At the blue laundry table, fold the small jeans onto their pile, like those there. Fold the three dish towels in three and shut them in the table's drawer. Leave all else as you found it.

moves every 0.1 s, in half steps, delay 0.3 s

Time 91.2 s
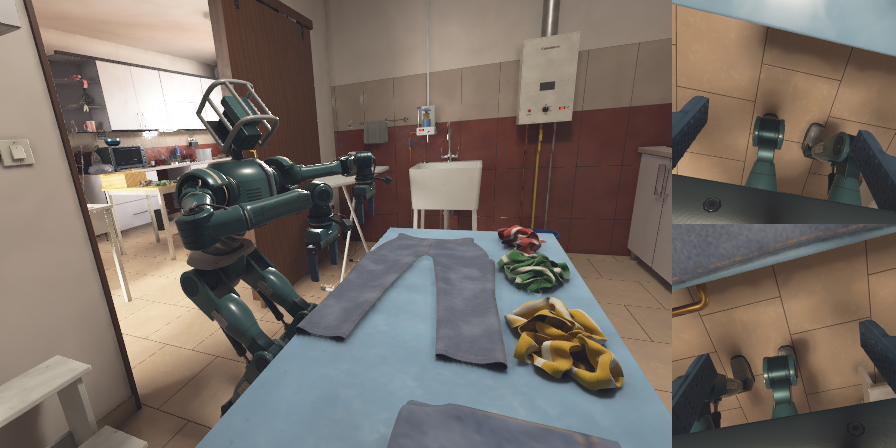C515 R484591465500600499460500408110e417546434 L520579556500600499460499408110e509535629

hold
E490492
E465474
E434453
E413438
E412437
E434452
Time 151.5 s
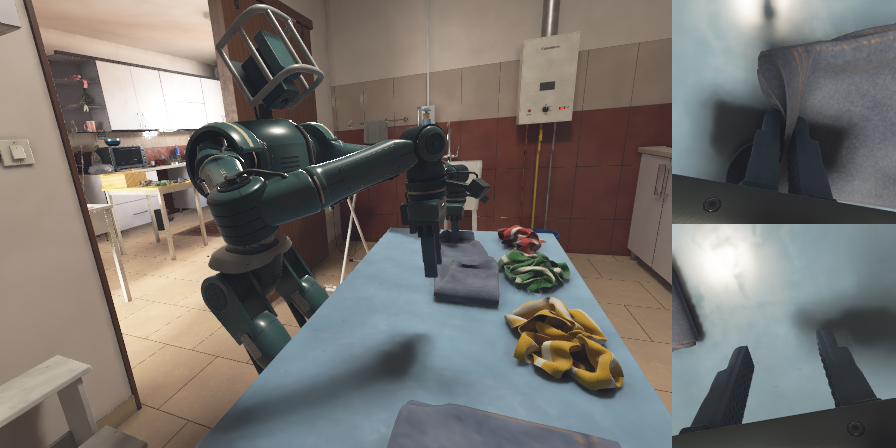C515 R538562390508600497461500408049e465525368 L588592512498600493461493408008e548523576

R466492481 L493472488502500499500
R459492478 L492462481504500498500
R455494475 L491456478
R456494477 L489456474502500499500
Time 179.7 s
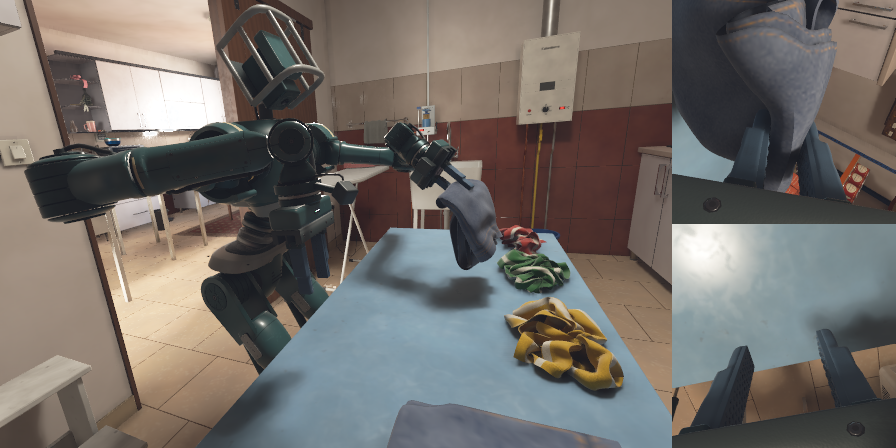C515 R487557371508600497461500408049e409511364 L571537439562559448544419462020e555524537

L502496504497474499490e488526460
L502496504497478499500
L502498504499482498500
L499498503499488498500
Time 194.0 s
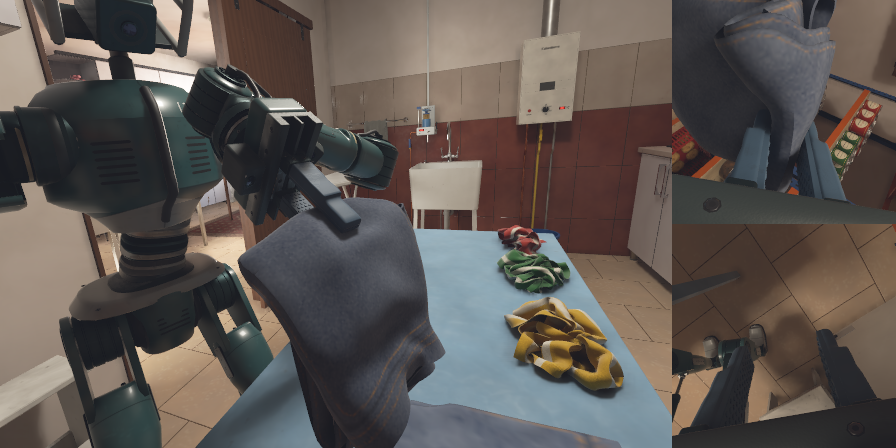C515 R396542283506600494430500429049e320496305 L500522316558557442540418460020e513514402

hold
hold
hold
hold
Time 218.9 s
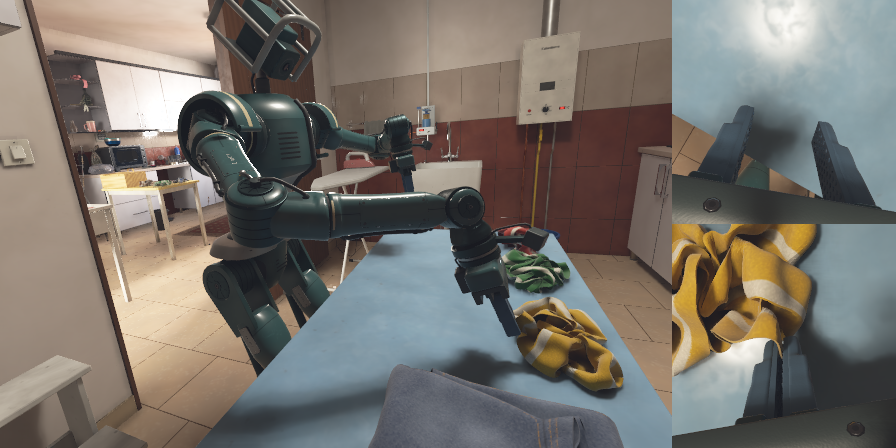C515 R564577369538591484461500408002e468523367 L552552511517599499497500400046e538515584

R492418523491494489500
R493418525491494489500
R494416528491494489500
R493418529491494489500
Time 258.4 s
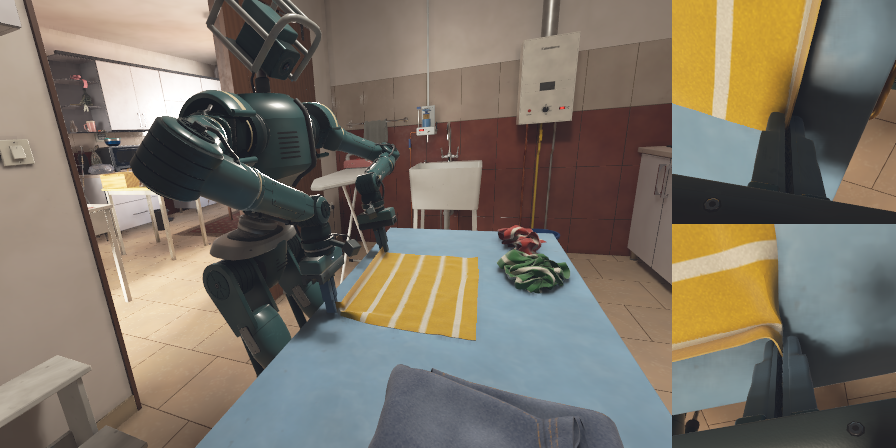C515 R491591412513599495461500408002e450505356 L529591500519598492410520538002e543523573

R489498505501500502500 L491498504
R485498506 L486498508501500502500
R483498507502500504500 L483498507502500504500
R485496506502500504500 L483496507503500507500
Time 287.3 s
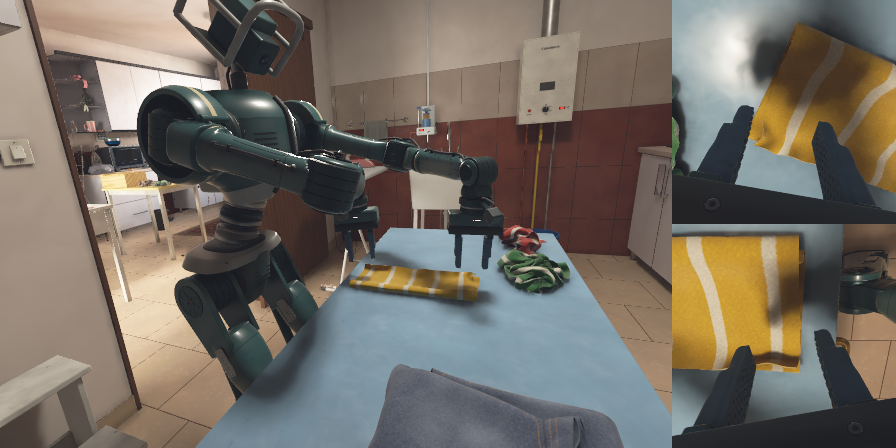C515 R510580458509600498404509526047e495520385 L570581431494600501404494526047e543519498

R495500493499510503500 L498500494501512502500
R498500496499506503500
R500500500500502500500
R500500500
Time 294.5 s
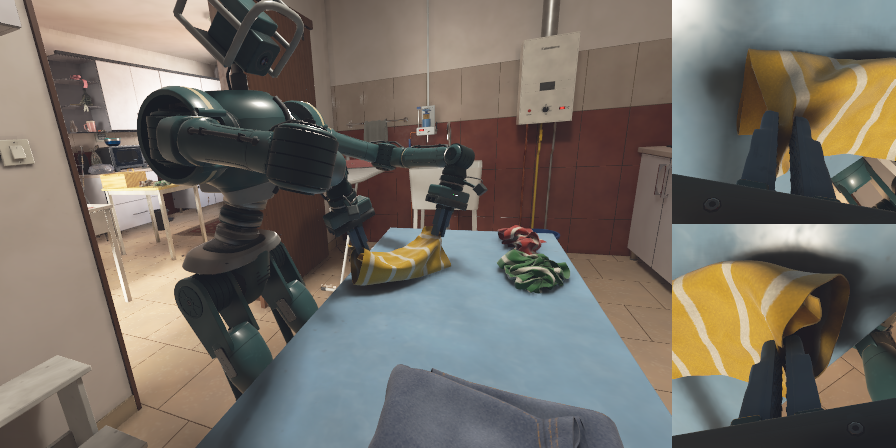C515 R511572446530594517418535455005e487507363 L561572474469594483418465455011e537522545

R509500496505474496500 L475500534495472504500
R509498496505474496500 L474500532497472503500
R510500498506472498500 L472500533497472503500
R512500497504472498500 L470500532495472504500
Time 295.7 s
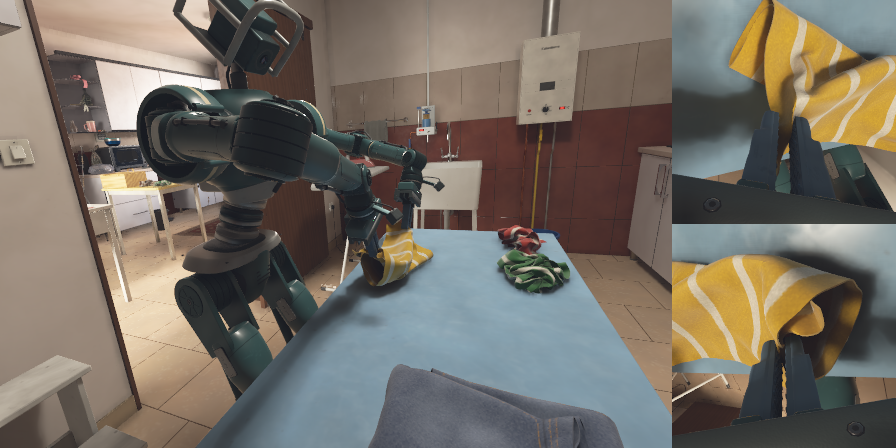C515 R518572444520589541460546421005e480502355 L543572495480589458462454420010e514509578

hold
L500500500500500500500
hold
hold
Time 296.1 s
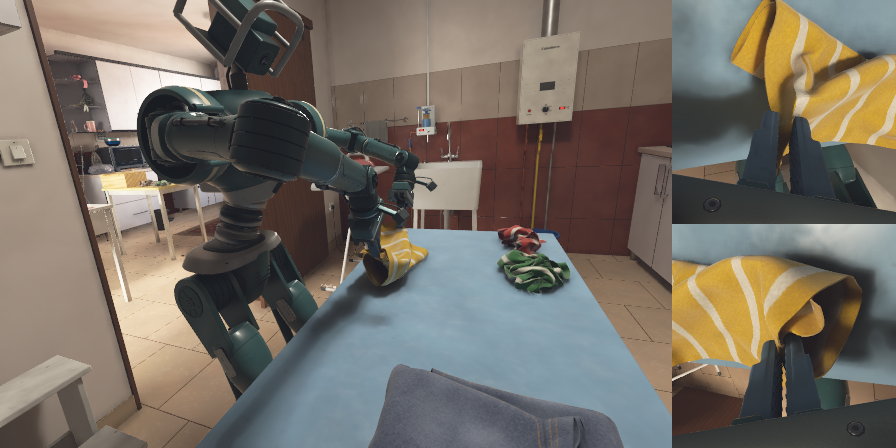C515 R519572443518588543464547419005e480501354 L541572496481588457465453419010e511506580

B500502500
B500507500
B500512500
B500517500
B500522500
B500526500
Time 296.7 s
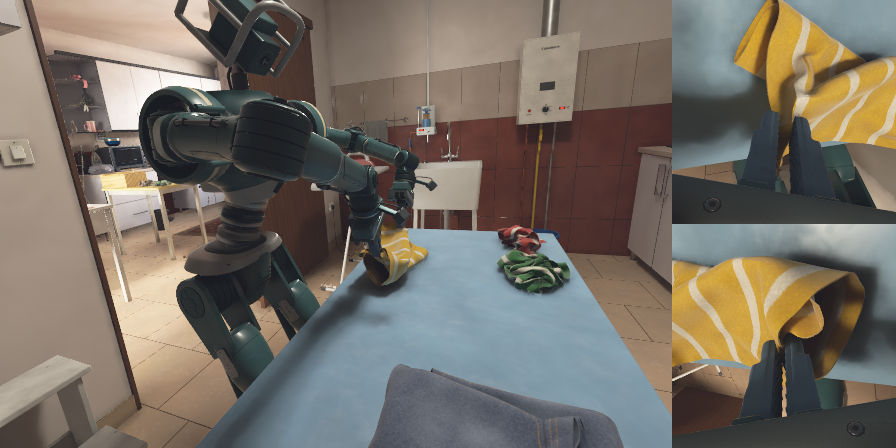C515 R520572446518588543464547419005e481502357 L542572498481588457465453419010e512506583

B500530500
B500532500
B500534500
B500535500
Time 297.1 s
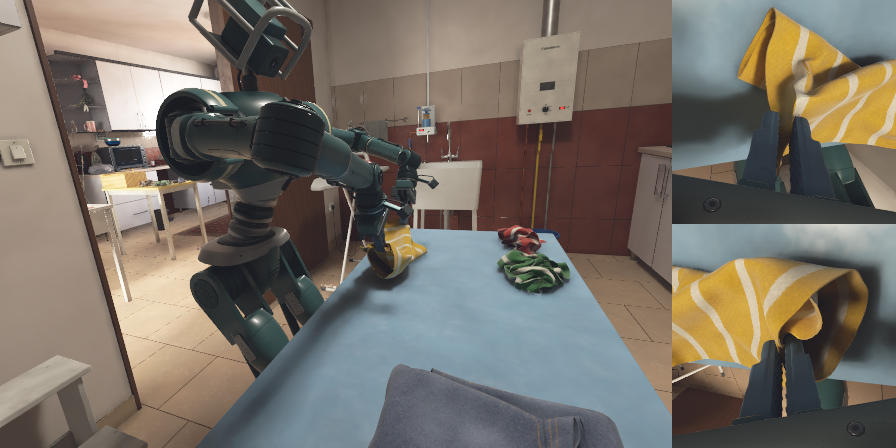C515 R524572456518588543464547419005e485502367 L546572509481588457465453419010e517506593

B499537499
B499537499
B500536500
B500534500
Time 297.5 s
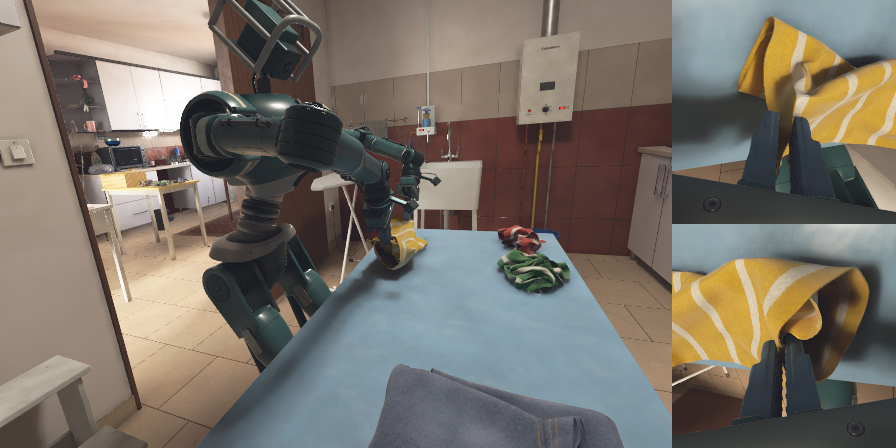C515 R530572470518588543464547419005e491502381 L552572523481588457465453419010e523506607

B500532500
B500529500
B500526500
B500522500
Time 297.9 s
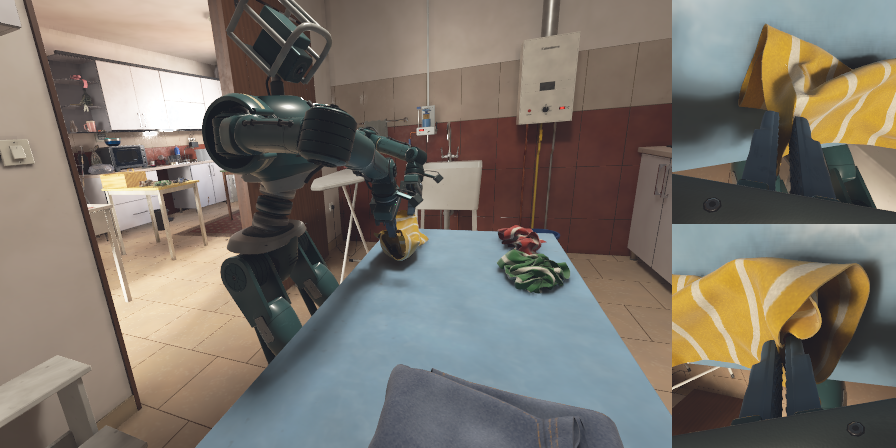C515 R536572484518589543464546419005e497502395 L558572537481588457465453419010e529506621

B500518500
B500513500
B500508500
hold
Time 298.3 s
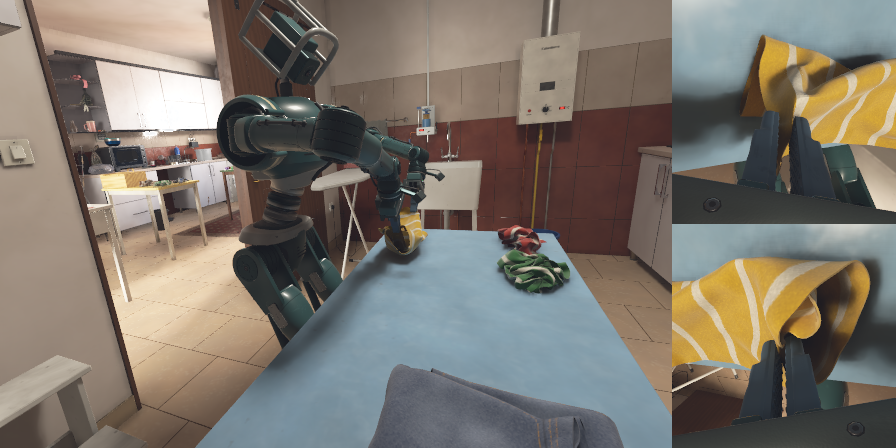C515 R540572493518589543464546419005e501502404 L562572546481588457465453419010e533506630

hold
hold
R500506500 L500506500
R500512500 L501512502
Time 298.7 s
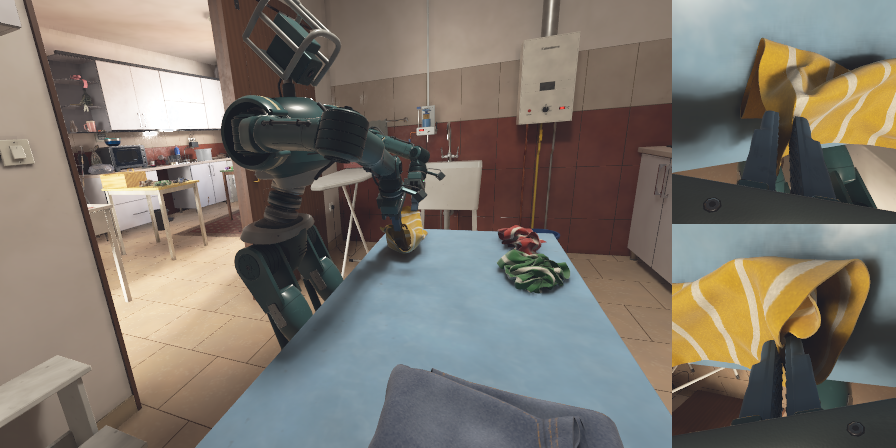C515 R540572495518589543464546419005e501502406 L563572548481588457465453419010e533506632

R500520500502500499500 L501520502498500501500
R501526502 L501526502
R500534500501500497500 L501534502
R500538500501498497500 L502538504498500501500
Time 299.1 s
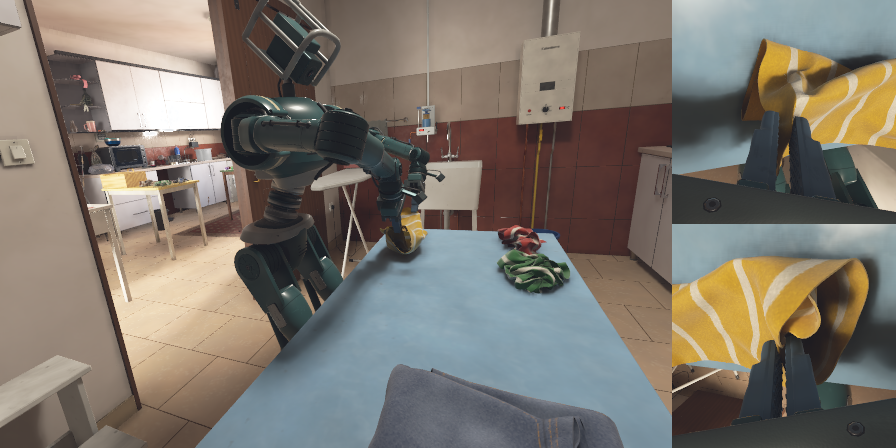C515 R540575495518588543464547419005e501503406 L563575548481588456465452419010e533507632

R500538500 L502538504
R501536502502500499500 L502536504
R501534502504500498500 L502534504
R498530501 L501530502498500501500
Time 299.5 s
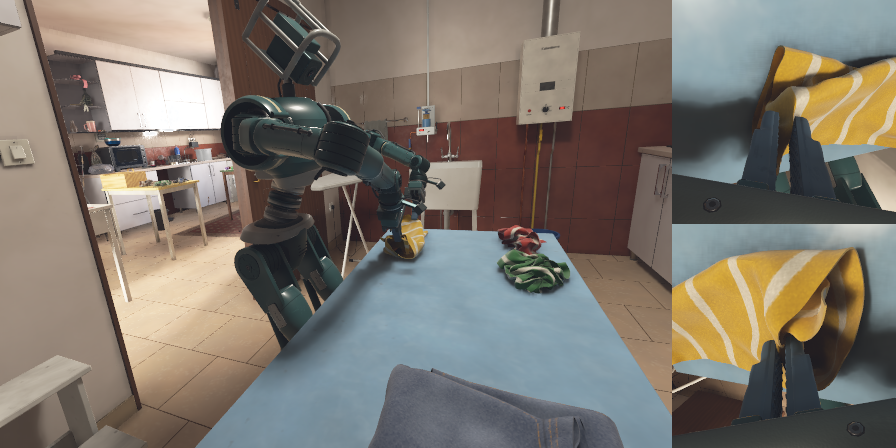C515 R541583495519588544465548419005e501508407 L563582549480587455466451420010e534510631

R500522500 L501522502
R500516500 L501516502
hold
R500502500 L500502500
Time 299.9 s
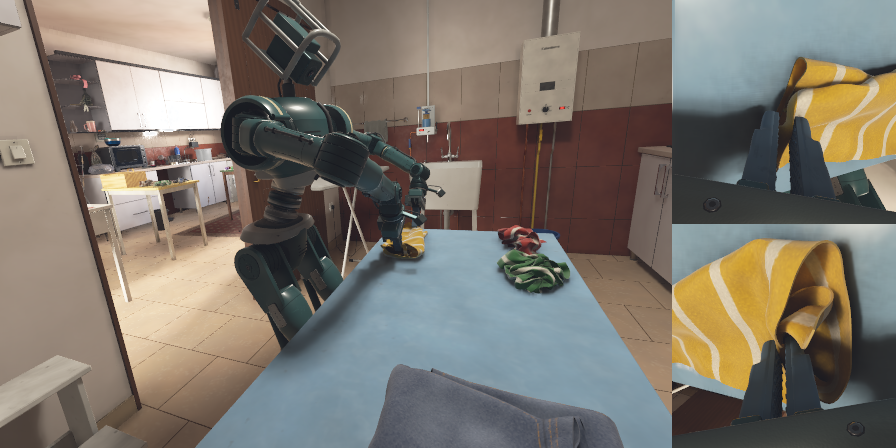C515 R541589495519587546466550420005e500513408 L563589549480587454466450420010e535513630

hold
hold
R499498498497500499533 L502496504501500497528
R498496496494498500500 L503494507505500496500
R495494489491498504500 L506494515511500495500
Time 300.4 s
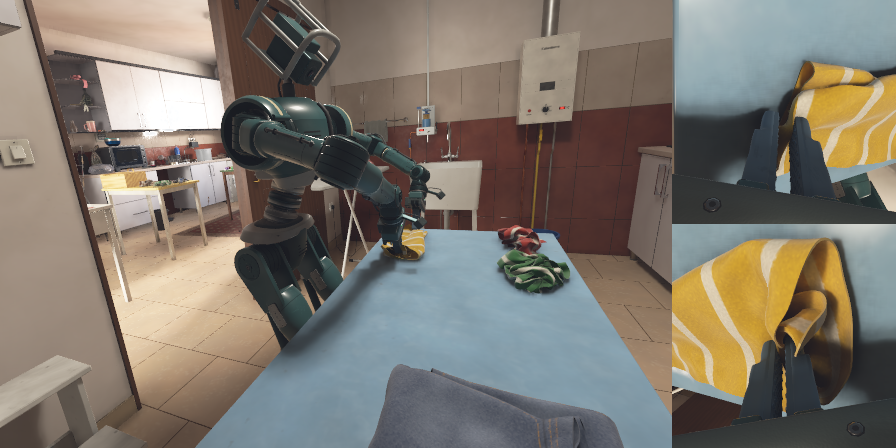C515 R541590495519587546465550420005e500513408 L564590549480587454466450420010e535513630

R492494481485500506500 L508496520515500494500
R489496472481500508500 L511496528519500492500
R484498467480500508500 L514498533520500492500
R486500465481500508500 L514498535519500492500
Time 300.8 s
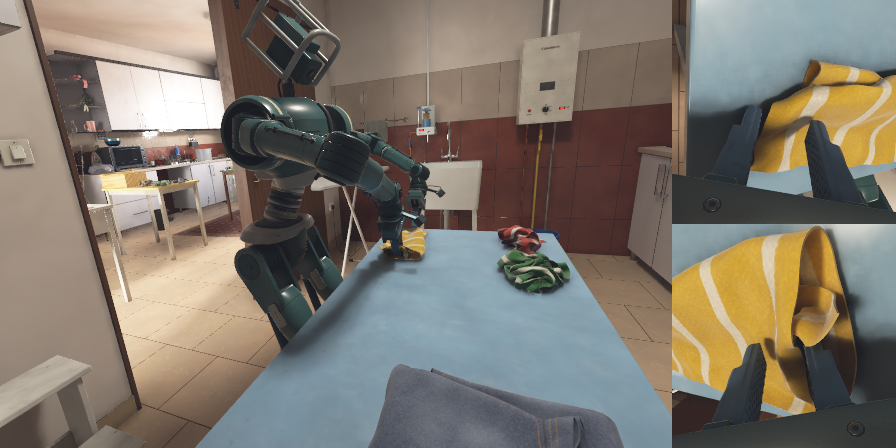C515 R540589493517590539465543417038e502511408 L565589552484590461464457417038e534512630

R486498465481500508500e504476498 L514498535519500492500
R487496469483500507500e509472505 L512496530517500493500
R489494474485500506500e509476507 L510494524515500494500
R493492483489500505500e503488501 L507492517511500495500
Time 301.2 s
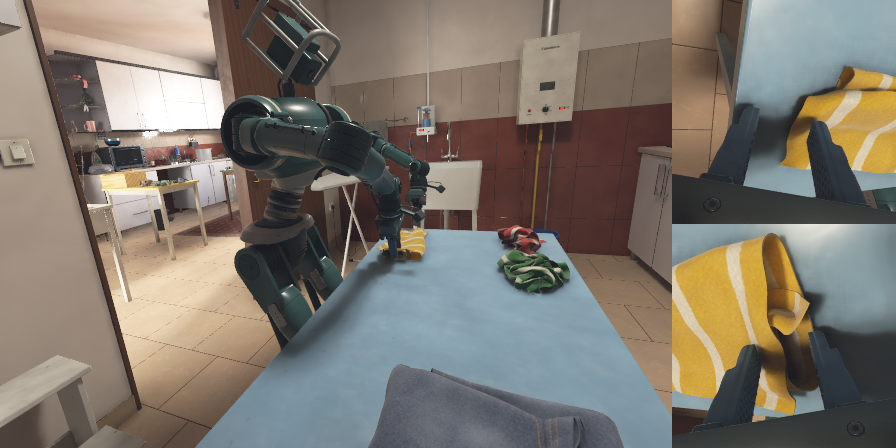C515 R536588486512596526463528412038e503506408 L568588560490596474462472412038e534510631

R496486491493500503500e502486499 L505486511506500498500
R497480493 L503480507504500498500
R498476494496500502500 L502476506504500498500
R498470496496500502500 L502470504504500498500
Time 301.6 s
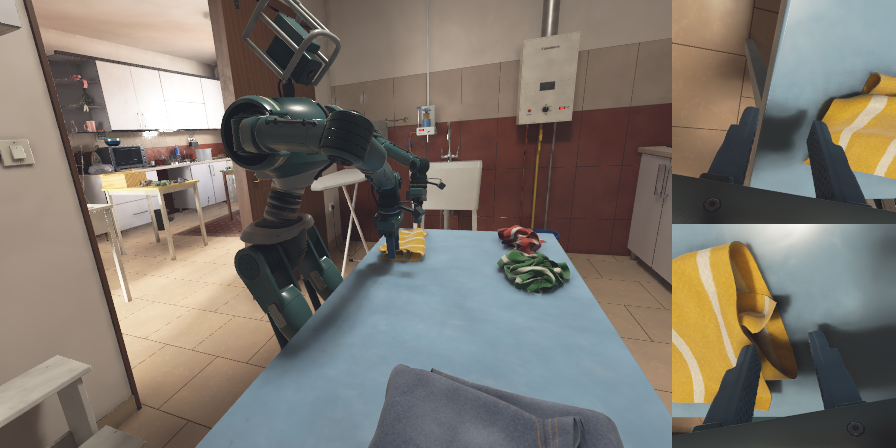C515 R535586482508598518462520410038e504502409 L570586564493598482461481410038e534508632

R498468496496500502500 L502468504504500500500
R498468496497500503500 L502466504504500498500
R499468498496500502500 L501468502504500498500
R499474498 L501476502
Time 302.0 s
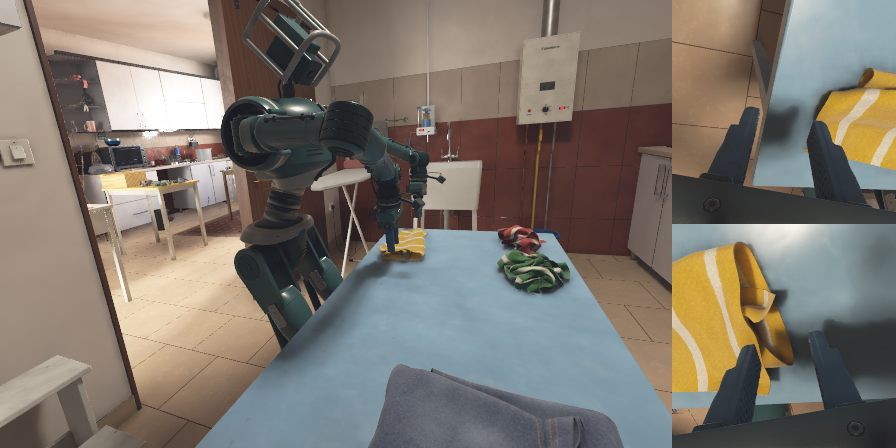C515 R534580481507599515462517409038e504497408 L570580565494599485461484409038e533507632

R500482500498500501500 L502482499
L500490500
R500498500
hold
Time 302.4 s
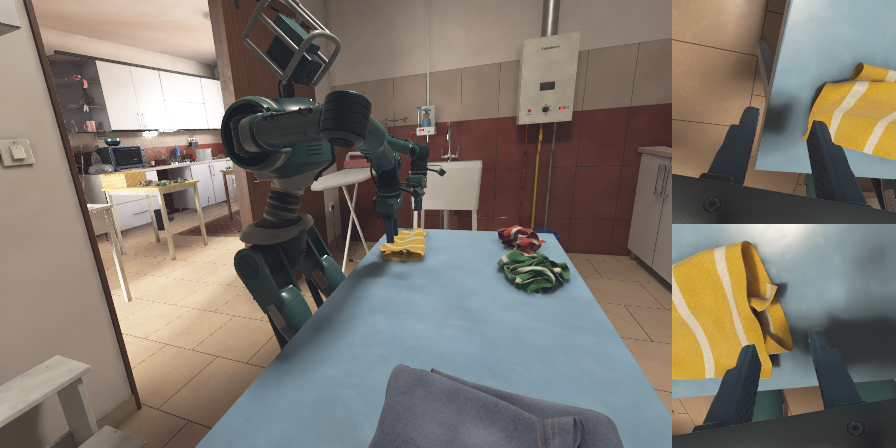C515 R534574480506599513461515409038e503494408 L570574565495599487461486409038e532505633

hold
B499502500
B497507500
B494513500
B492520500
B489525500
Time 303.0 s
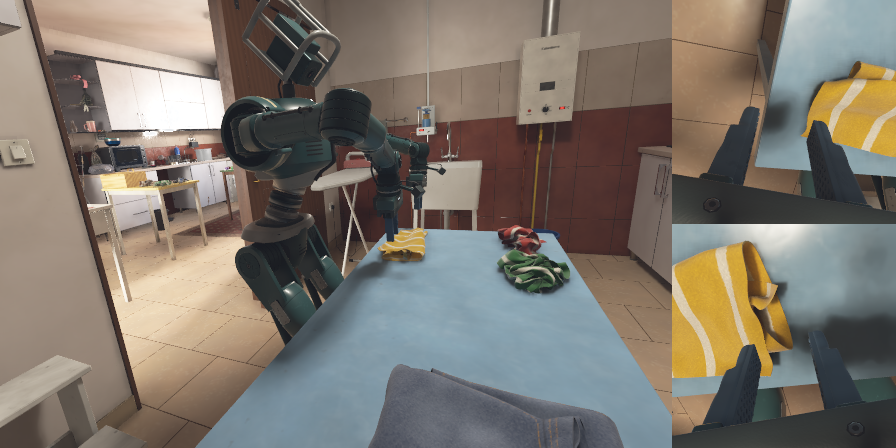C515 R534574481506599513461515409038e503494409 L570574566495599487461486409038e532505634

B487529500
B486532500
B485534500
B485534500
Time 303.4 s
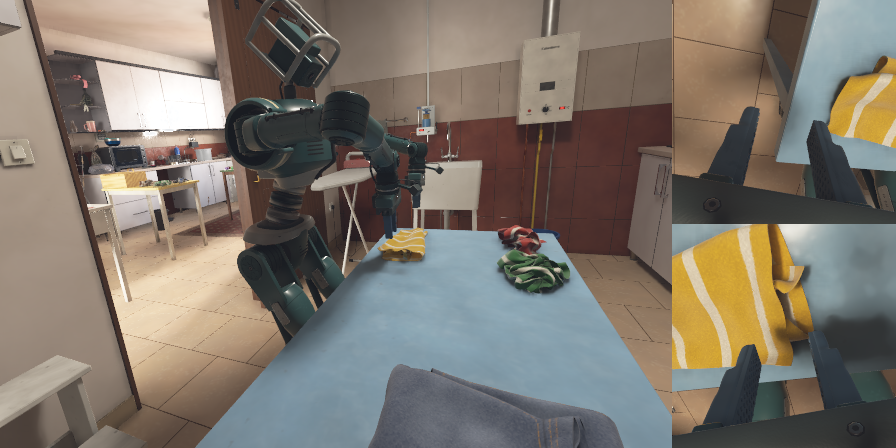C515 R534574491506599513461515409038e503494421 L570574576495599487461486409038e532505645

B486532500
B487528500
B489524500
B492519500
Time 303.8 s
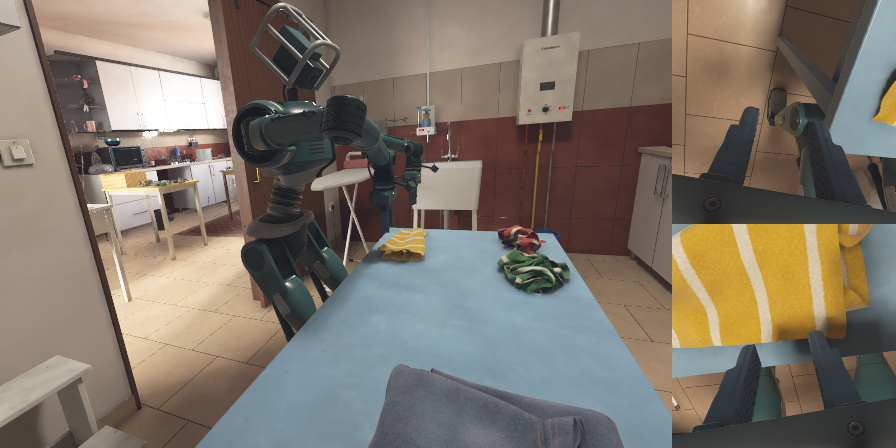C515 R534574507506599513461514409038e503494437 L570574592495599486461485409038e532505662

B495513500
B497506500
hold
hold
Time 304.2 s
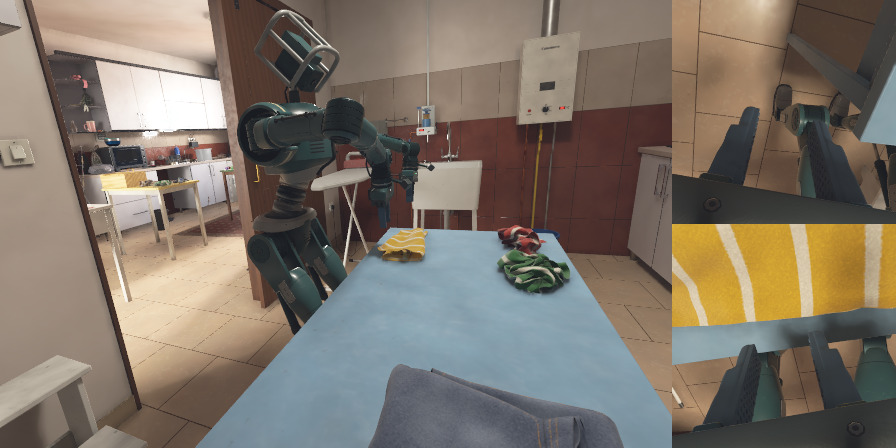C515 R534574518506599513461514409038e503494446 L570574603495599486461485409038e532505671

hold
hold
hold
R499500498500504500500 L498500494501504497500
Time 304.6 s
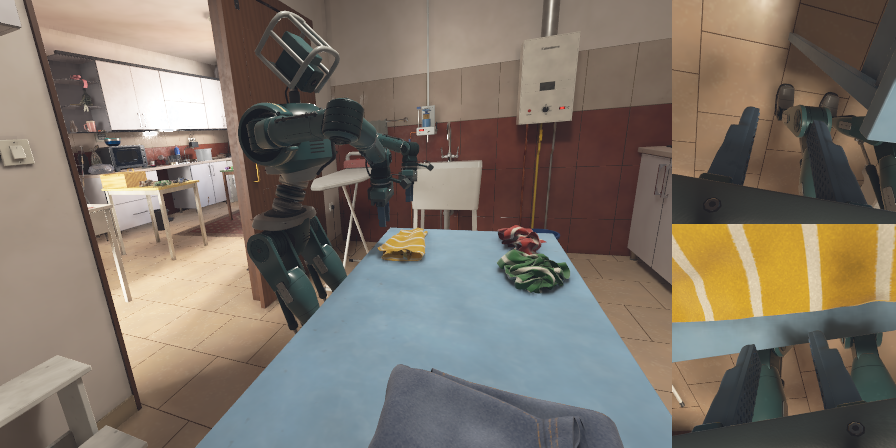C515 R533574519506599513461514409038e503494447 L570574604495599487461486409038e532505671

R498502496501510497500 L496502491502510495500
R498502494502514495500 L494502485502514495500
R497502493502520495500 L491502478503518492500
R498502490502524495500 L489502474504524490500
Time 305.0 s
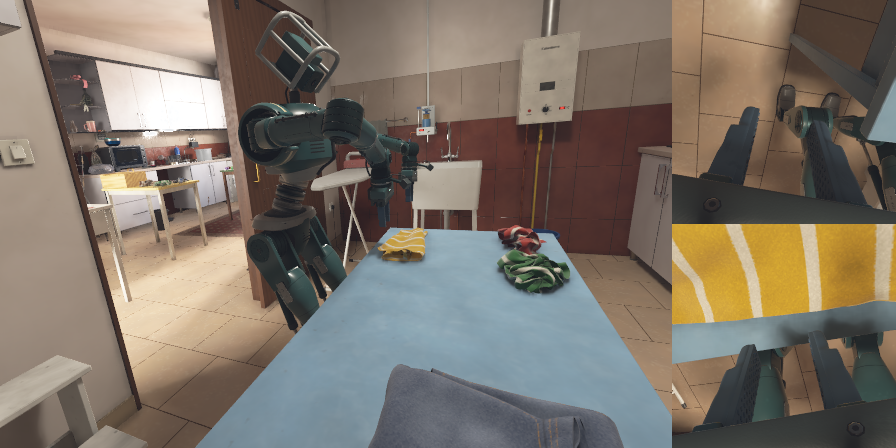C515 R533574518507599513458515410038e503494446 L569574603496599487458487410038e532505671

R497504488502528495500 L489504472505528487500
R495504487503528492500 L487504469505528487500
R495502489503528492500 L487504469505528487500
R497502488503528492500 L487502469505528487500
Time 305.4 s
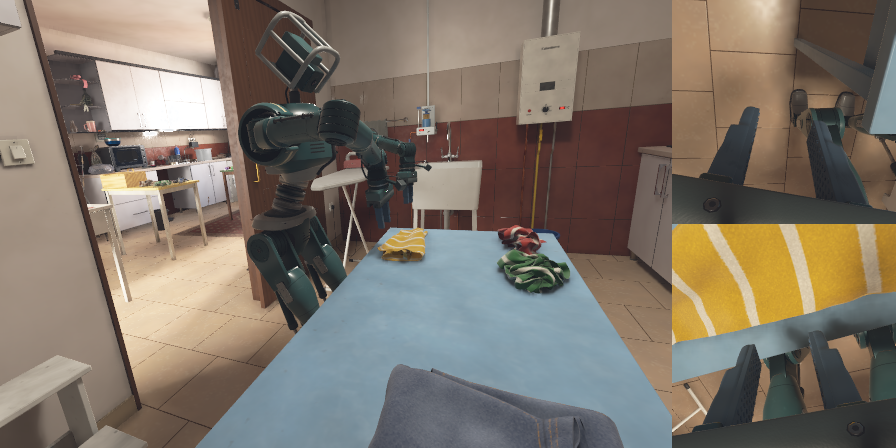C515 R533575516514598513444519419038e500495444 L567575598502600491442493419038e535509669

R497504488502528495500 L490504470505528487500
R497504486502530495500 L489504468506528489500
R497502486503528492500 L487504469506526489500
R497502486503528492500 L487502469505528487500
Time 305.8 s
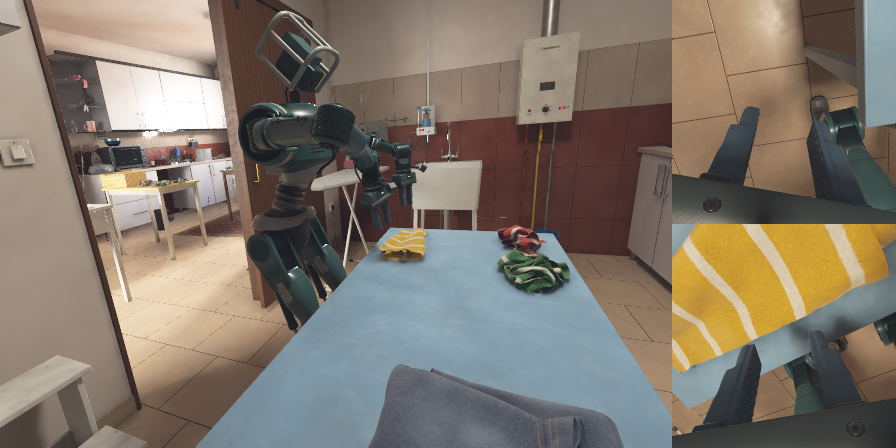C515 R532576514522597511429524434038e497497441 L564576591510599493426503433038e538513665

R495504487503528492500 L487502469504528488500
R497504488503528492500 L489504468504528488500
R497502486501530493500e493508492 L489504468505528487500
R497502486502530495500 L489502468505528487500
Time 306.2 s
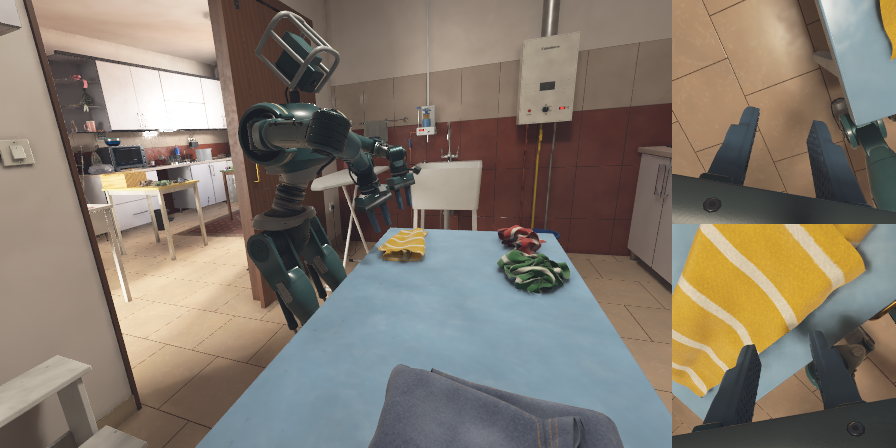C515 R531576511530595508418530451038e493501438 L562576584518598494415513450038e542519660

R495502487504528494500 L489502468505528487500
R495504487503528492500 L487504469505528487500
R497504486501528493500 L487504469505528487500
R497502486501528493500 L487502469506528489500
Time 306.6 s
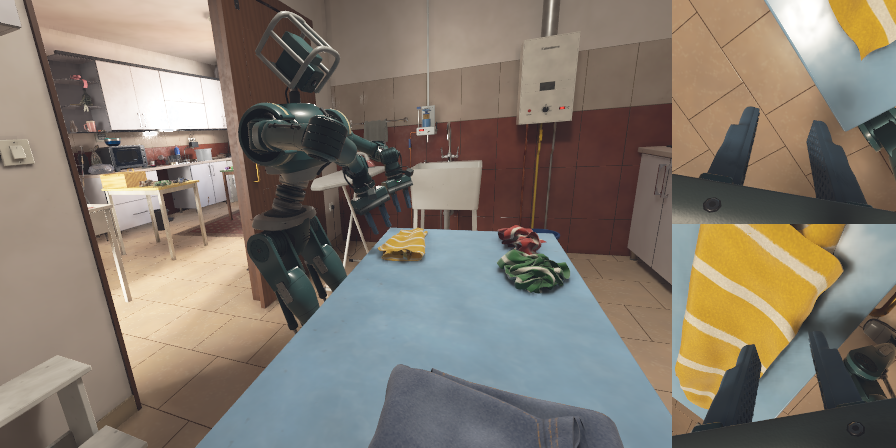C515 R530577508536593503411535471038e491503437 L559577577526596493408523469038e545524655

R497502486503528492500 L486502467506528489500
R494502485503528492500 L488504466505528487500
R494504485502530495500 L488504466505528487500
R495504487502530495500 L489502468505528487500
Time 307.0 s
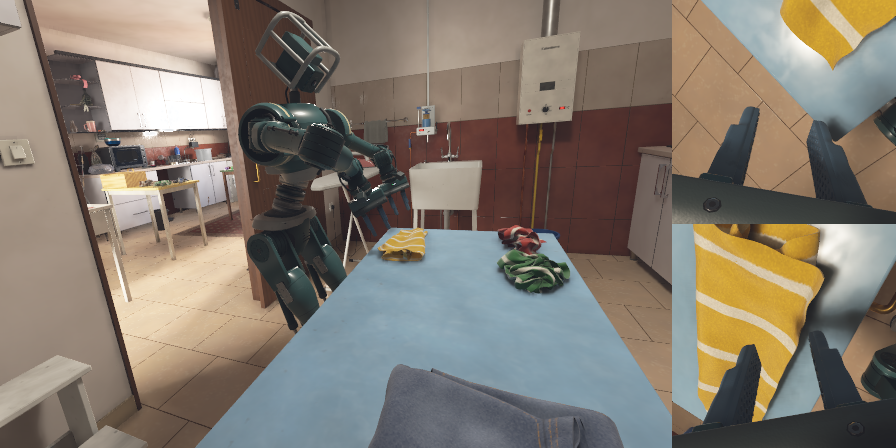C515 R529577505541591497409541491038e490508436 L556578570533594491406533490038e548529648

R497504486503528492500 L487502469504528488500
R495502487503528492500 L486502467504528488500
R494502485503528492500 L486502467505528487500
R495502487502524495500e499510503 L490502470506524489500
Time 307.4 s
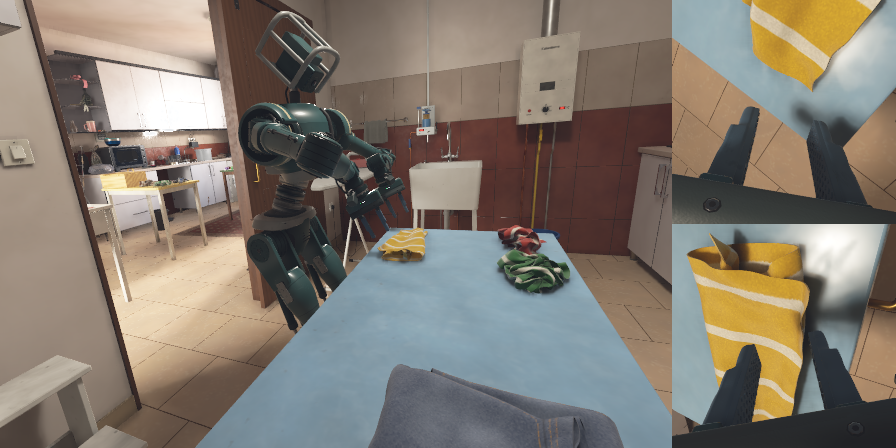C515 R528578502544589490412545512038e488512436 L554578563540591487410542511038e551532642

R495502489502522495500e502508504 L492502475505520491500
R497502493500518496500 L492502481503516492500
R496502495501512497500 L495502487502512495500
Le505494496
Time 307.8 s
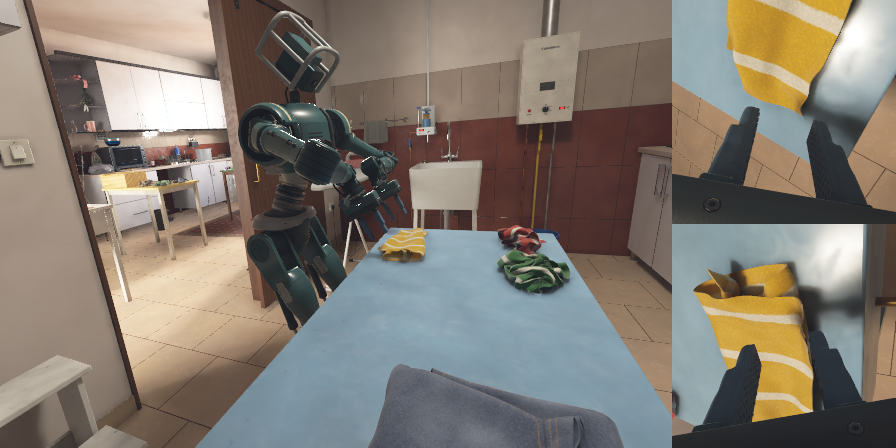C515 R527578499546587483418549530038e488515437 L551579556545588482417548529038e552535635

L499500498
hold
hold
R498504501498500496488 L503504501502500504495
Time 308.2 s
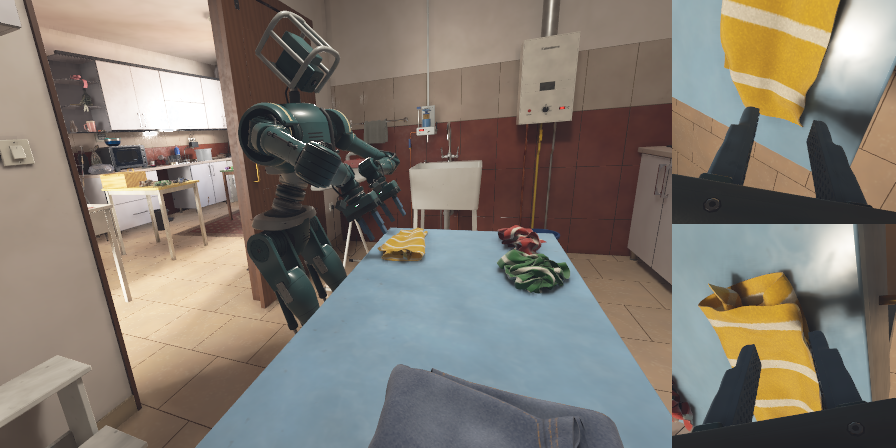C515 R526578498546587481420550534038e487516437 L550579554546587481420550534038e553535634

R496508502497500493500 L505508502501500508500
R494512500496500491500 L510514503503500514500
R494516500493500488500 L512518502507500517500
R494516502493500483500e514514514 L510522503508500519500
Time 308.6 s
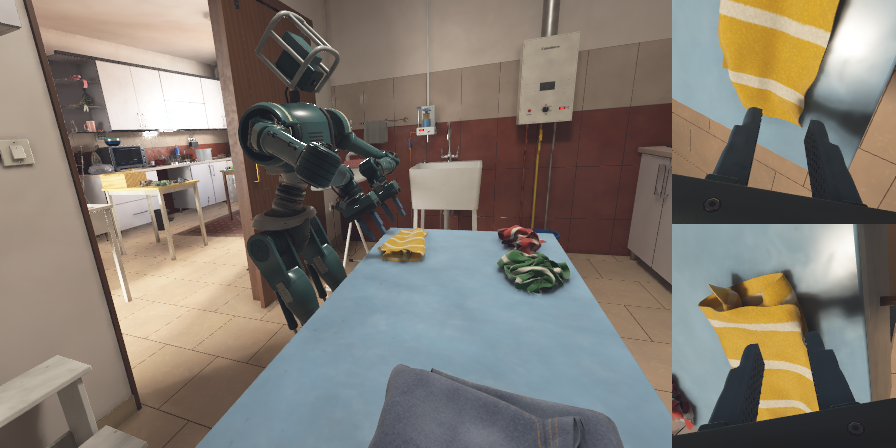C515 R526579498548585480422552534026e488517437 L551580554543588481419547534033e553534634

R497518503493500483500e561462533 L507524501508500520500
R502520499495500487500e583432548 L506528500508500519500
R506522493494500492500e567444546 L507530497506500515500
R506522493e541468537 L506528498505500511500
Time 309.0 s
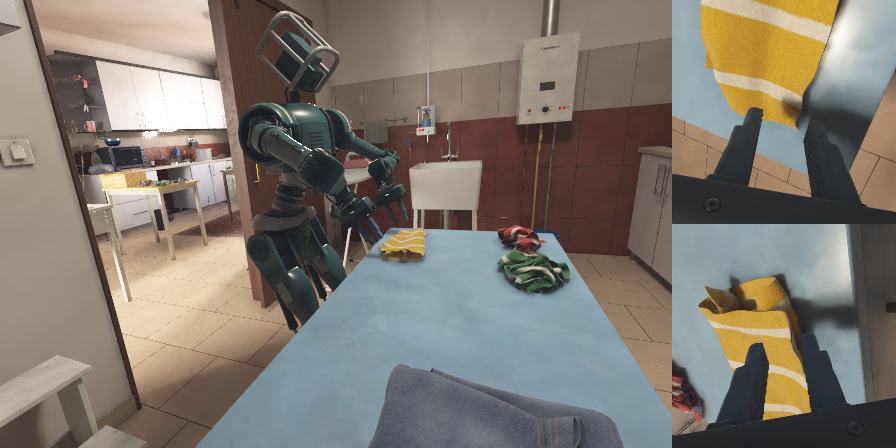C515 R525583499557578476428562531026e493517441 L553584555531594487413534537033e554533634

R510520494499500498500e531472528 L504524498504500509500
R509516496499500498500e522484521 L502520499503500507500
R509510496e512490514 L500516500502500506500
Re506494508 L500508500
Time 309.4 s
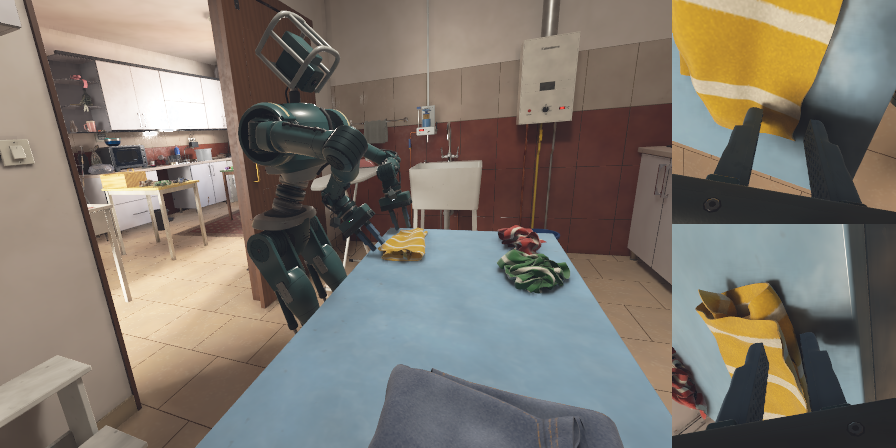C515 R526588498561575474431566529026e505507449 L554591554522597491411524538033e554534633

R501502497
R500502500500500500500
hold
R500500500500500500474 L500504500500500500467
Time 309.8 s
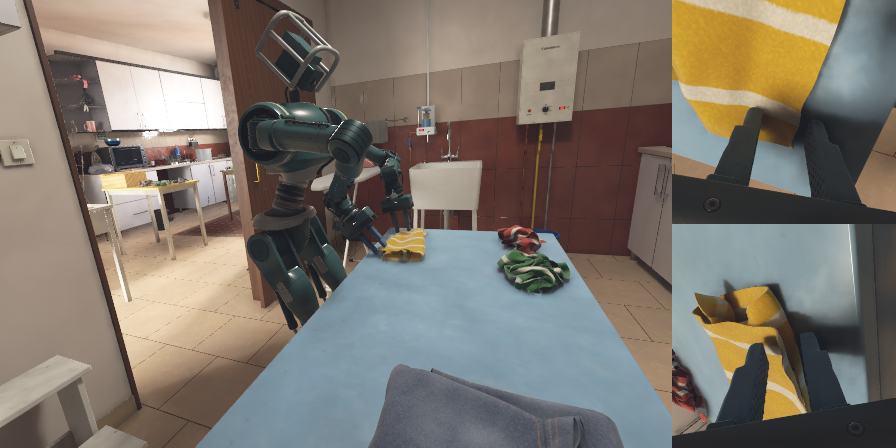C515 R527589497561574474431567529026e506506451 L554592554519598492410521538033e554534632

R502498499 L504506498
R502496499 L513506495
R502496499 L519504492
R502496499 L515504494
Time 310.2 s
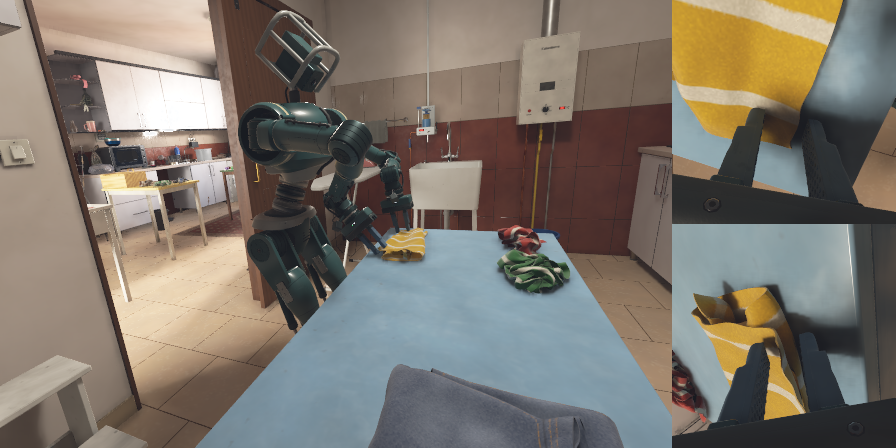C515 R528589497561574474431567529016e506506451 L554592554518598492410520539021e554534632

L509506496
hold
hold
L501504502
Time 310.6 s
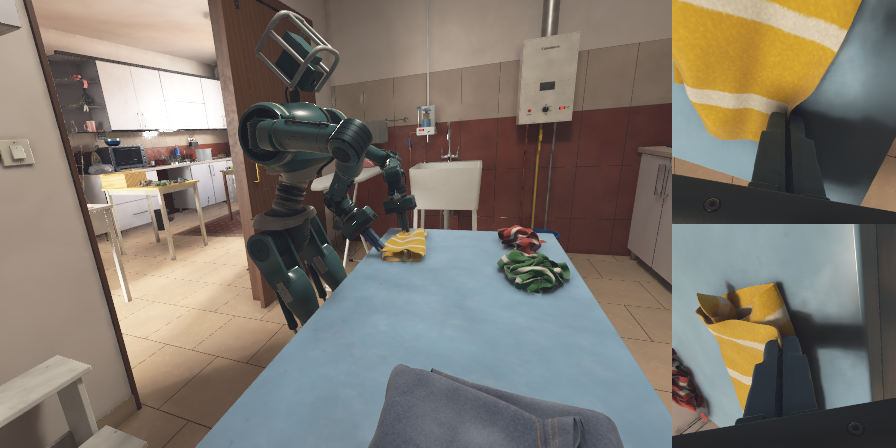C515 R528588497561574474431567529002e506505451 L557593553519598491410521538002e555534631

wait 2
R504494498501500502500 L503498501
R507488497502500506500 L504488500499500498500
R511480495504500509500 L508476499498500496500
R513472495505500511500 L510468498498500494500
